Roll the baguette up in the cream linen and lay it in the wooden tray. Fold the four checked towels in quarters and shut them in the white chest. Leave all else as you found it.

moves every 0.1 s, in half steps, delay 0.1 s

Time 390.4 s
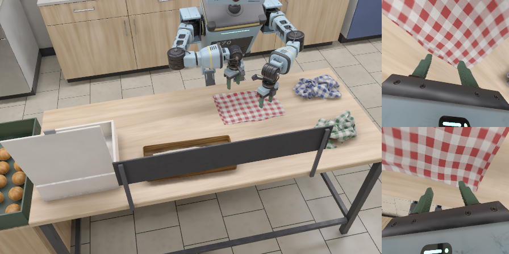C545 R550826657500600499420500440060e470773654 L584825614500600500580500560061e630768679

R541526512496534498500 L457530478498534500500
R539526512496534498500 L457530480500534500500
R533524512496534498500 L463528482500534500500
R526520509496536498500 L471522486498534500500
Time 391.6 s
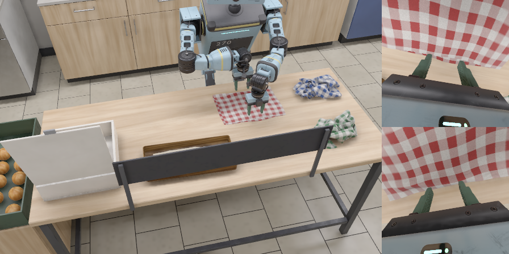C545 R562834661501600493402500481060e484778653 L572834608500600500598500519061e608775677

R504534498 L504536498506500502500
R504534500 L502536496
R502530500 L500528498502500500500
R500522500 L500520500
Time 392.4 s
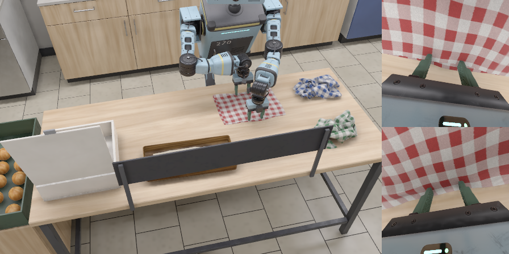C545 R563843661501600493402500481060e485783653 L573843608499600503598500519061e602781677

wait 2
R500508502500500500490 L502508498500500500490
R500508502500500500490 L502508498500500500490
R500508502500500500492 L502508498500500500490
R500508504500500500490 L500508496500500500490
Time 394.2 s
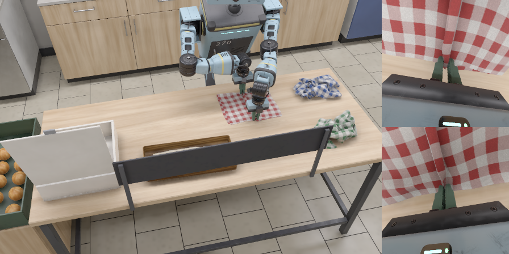C545 R563843662502600492402500481004e485783653 L573843607499600504598500519012e596781678

hold
hold
R498506504 L502504496498498498500
R498502502 L502502496
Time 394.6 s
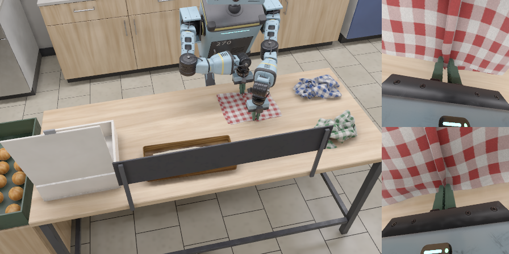C545 R563843662502600492402500481002e485783653 L573843607499600504598501519011e597781678

R498496500 L502496498
R498490500 L502490502496500500500
R500482502 L502480504
R500474504 L502474506498500500500
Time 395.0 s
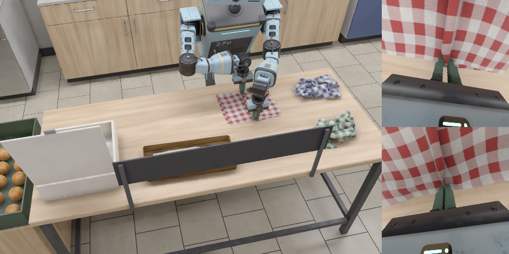C545 R562842662502600493402500481002e484782653 L573842607500600502598500519011e602780677

R500468504 L498468506
R498466502 L500466506
R500472502 L500470504498500500500
R500480502 L500480502
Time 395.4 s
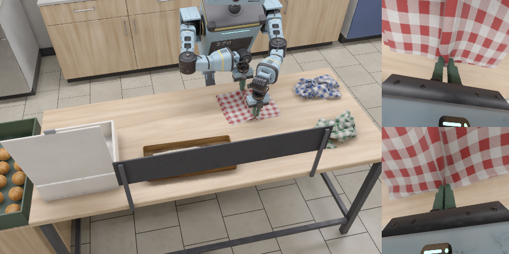C545 R562837663501600493402500481002e484779653 L573837608500600501598500519011e608777677

R500490502 L500490502
hold
hold
hold
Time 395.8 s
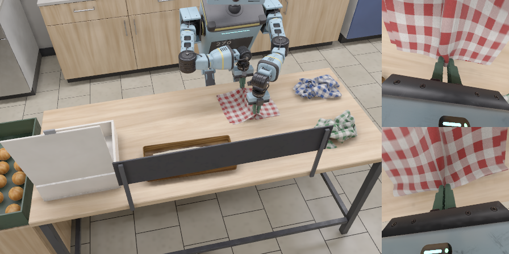C545 R562833663501600493402500481002e484778652 L573833608500600500598500519011e610775677

hold
hold
L500504500500500500511
L498506500500500500533
L498506500
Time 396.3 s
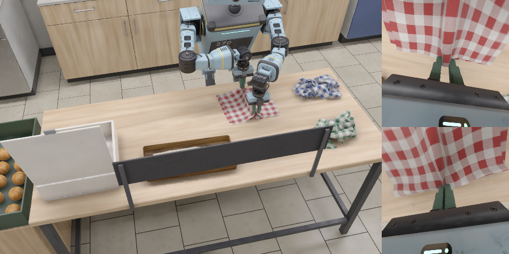C545 R562833663501600493402500481002e484778652 L573833608500600500598500519018e610775677

L498510502
L498518506
L498526508
L499530510
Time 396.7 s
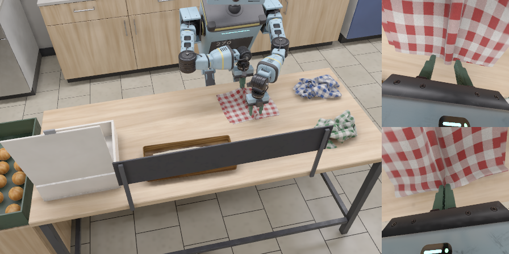C545 R562833663501600493402500481002e484778652 L572836609500600500598500519044e610776677

L500530508e510508501
L500524504
L498518502
hold
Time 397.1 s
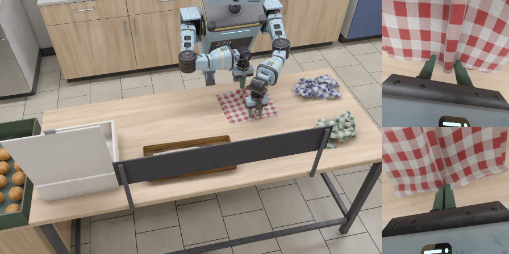C545 R562833663501600493402500481002e484778652 L572842610500600500598500519044e612779677

hold
L500500500
hold
L500500500500500500488
L498500500
L494500500500500500482
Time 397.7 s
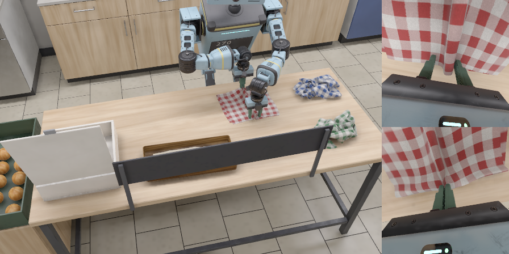C545 R562833663501600493402500481002e484778652 L572843610500600500598500519040e612779677

L494500500
L496500498500500500490
L498498498500500500490
L500498500500500500493
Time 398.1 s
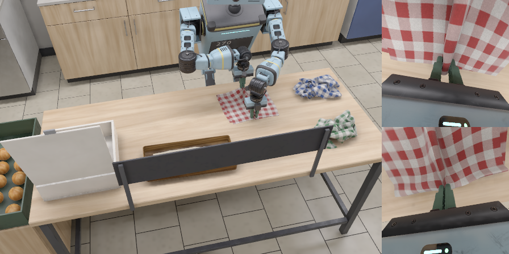C545 R562833663501600493402500481002e484778652 L571842610500600500598500519015e610779677

L502496500500500500493
L504496500500500500494
L504498500500500500495
L504500500500500500495
